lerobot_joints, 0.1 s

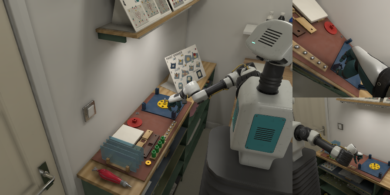R joints -35 74 119 20 -46 56, 371 -447 98, -1 -14 -99, 99 -11 0, 15, tips 15 25 124, 15 67 126, 7 44 74, -10 40 66, -21 39 59. Torso joints 443. Base. Camera 192 762 970, 24 -81 -54, -96 -28 -1
{"j1.pos": -34.9, "j2.pos": 73.9, "j3.pos": 118.5, "j4.pos": 20.2, "j5.pos": -45.8, "j6.pos": 56.4, "grip.pos": 16, "thumb_x.pos": 15.2, "thumb_y.pos": 24.9, "thumb_z.pos": 124.4, "index_x.pos": 15.4, "index_y.pos": 66.5, "index_z.pos": 125.5, "middle_x.pos": 6.5, "middle_y.pos": 43.8, "middle_z.pos": 74.0, "ring_x.pos": -9.9, "ring_y.pos": 40.0, "ring_z.pos": 66.4, "little_x.pos": -20.9, "little_y.pos": 38.8, "little_z.pos": 59.4, "t1.pos": 443.0, "forward.pos": 0.0, "left.pos": 0.0, "turn_left.pos": 0.0}

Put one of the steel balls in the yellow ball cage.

{"j1.pos": -30.2, "j2.pos": 62.5, "j3.pos": 121.9, "j4.pos": 17.4, "j5.pos": -54.3, "j6.pos": 43.8, "grip.pos": 12, "thumb_x.pos": 15.2, "thumb_y.pos": 27.9, "thumb_z.pos": 123.4, "index_x.pos": 15.4, "index_y.pos": 62.5, "index_z.pos": 124.5, "middle_x.pos": 5.5, "middle_y.pos": 43.8, "middle_z.pos": 74.0, "ring_x.pos": -9.9, "ring_y.pos": 40.0, "ring_z.pos": 65.4, "little_x.pos": -20.9, "little_y.pos": 39.8, "little_z.pos": 59.4, "t1.pos": 442.2, "forward.pos": 0.0, "left.pos": 0.1, "turn_left.pos": 0.0}
